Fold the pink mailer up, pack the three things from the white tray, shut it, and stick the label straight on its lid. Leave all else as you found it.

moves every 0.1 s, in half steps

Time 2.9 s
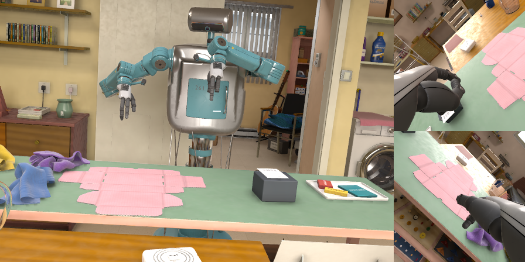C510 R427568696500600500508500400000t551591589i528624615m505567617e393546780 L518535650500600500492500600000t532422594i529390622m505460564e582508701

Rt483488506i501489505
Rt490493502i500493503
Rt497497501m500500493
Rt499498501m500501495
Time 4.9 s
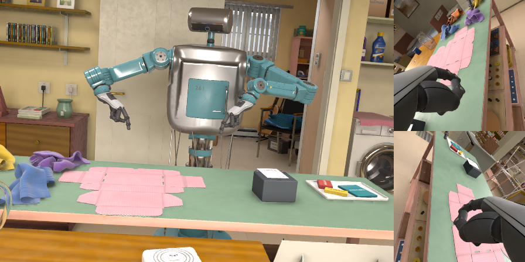C510 R421575666501600501587500450000t532578594i529610621m506540564e389534745 L545574681500600500575500567000t532422594i529390622m505460564e628529728

hold
L500500500500500500500
hold
hold
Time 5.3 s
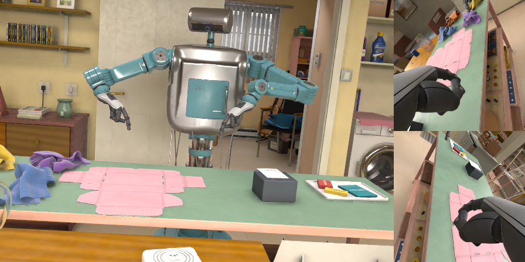C510 R421575666500600500587500451000t532578594i529610621m506540564e389535744 L545575681499600500575501566000t532422594i529390622m505460564e629529729

B501499500
B506494499
B515484498
L497500497 B525473496
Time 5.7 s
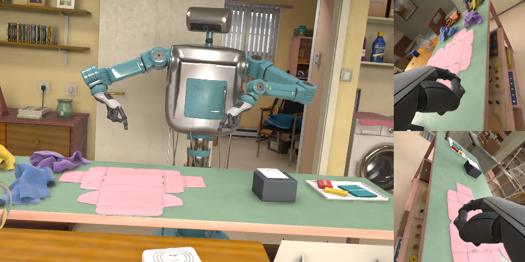C510 R417574662500600500587500451000t532578594i529610621m506540564e386534741 L541574677499600500576501565000t532422594i529390622m505460564e626529725

B534465495
R497502497 B539460494
B540458494
B539459495
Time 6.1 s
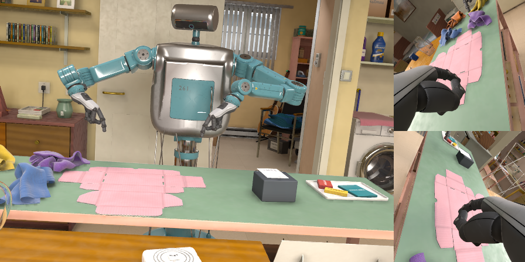C510 R398575645500600500586500449000t532578594i529610621m506540564e370534726 L522575657499600500577500564000t532422594i529390622m505460564e609529706

B536463495
B529470496
B520479497
B510489498
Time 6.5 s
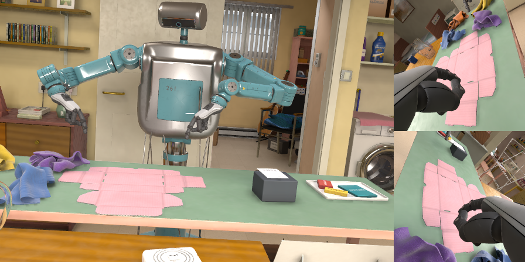C510 R385575634500600500585500448000t532578594i529610621m506540564e357534714 L509575645500600500577500563000t532422594i529390622m505460564e596529691

hold
hold
hold
hold
